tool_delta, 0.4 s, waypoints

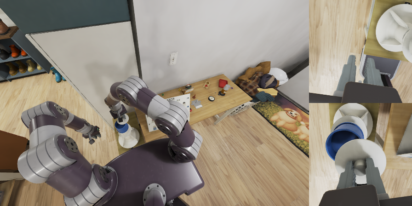R -237 693 346, 0 100 0, 80 0 59, 21. L -439 804 247, 1 100 1, 93 -1 37, 18. Base. Camera 949, 0 82 57, 100 0 0

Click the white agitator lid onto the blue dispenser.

R514465527501501500494 L499491506501500500500 B500500500
